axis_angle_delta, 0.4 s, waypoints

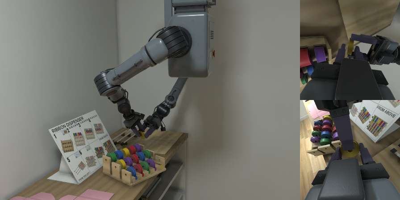R 320 -180 134, 41 74 -53, 87 -49 0, 57. L 330 -161 151, -26 -46 -85, -41 -74 53, 30. Base. Camera -230 1409 677, 29 -94 -20, -96 -29 -3

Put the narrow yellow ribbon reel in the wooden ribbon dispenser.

right position: 0.0 0.0 0.0; gripper: 4.7
left position: 0.0 0.0 0.0; gripper: 0.3
base: 0.0 0.0 0.0
